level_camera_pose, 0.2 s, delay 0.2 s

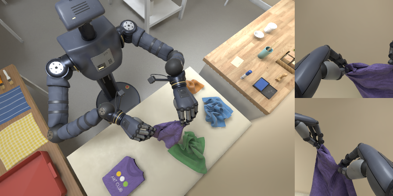R 34 612 106, 87 48 -16, 29 -73 -62, 0, tips 16 38 125, 21 50 126, 7 49 126, -12 47 122, -28 49 109. L 151 558 131, 16 76 -63, -18 64 74, 0, tips 16 -44 124, 21 -57 127, 4 -55 126, -13 -47 121, -27 -49 109. Base. Camera 1839, 2 92 38, 100 -2 0
R508653276587548484529427438000t500500500i500500500m500500500r500500500l500500500 L538639283516576437482564574000t500500500i500500500m500500500r500500500l500500500 B500500500

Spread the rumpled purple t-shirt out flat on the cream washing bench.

R508648276583556491547424456000t505538480i497477489m498488494 L538640285510576436489565575000t505465481i498524489m501511494
